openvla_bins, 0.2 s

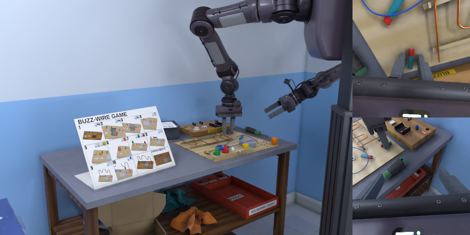R 439 -21 1691, -83 51 20, 9 -23 97, 110. L 237 63 1633, 0 97 23, -98 5 -18, 24. Base. Camera 459, 0 -97 -23

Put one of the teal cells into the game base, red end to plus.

128 128 128 128 128 128 255 128 128 128 128 128 128 0 128 128 128
